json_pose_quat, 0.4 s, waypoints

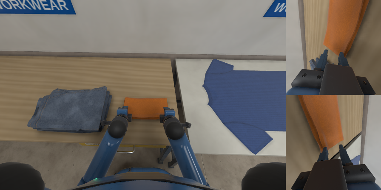R 454 -132 869, 73 -1 -69, 69 -2 73, 38. L 460 100 871, 73 -2 -68, -68 1 -73, 37. Base. Head 0 55. Camera 103 0 1545, 57 0 -82, 0 -100 0
{"right": {"position": [0.454, -0.132, 0.869], "rotation": [0.282, 0.658, 0.641, 0.279], "gripper": 0.038}, "left": {"position": [0.460, 0.100, 0.871], "rotation": [0.276, -0.641, 0.656, -0.286], "gripper": 0.037}, "base": [0.000, 0.000, 0.000], "head": [0.000, 0.958]}

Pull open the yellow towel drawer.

{"right": {"position": [0.435, -0.132, 0.901], "rotation": [0.254, 0.668, 0.652, 0.251]}, "left": {"position": [0.440, 0.100, 0.902], "rotation": [0.251, -0.651, 0.668, -0.257]}, "head": [0.002, 0.959]}
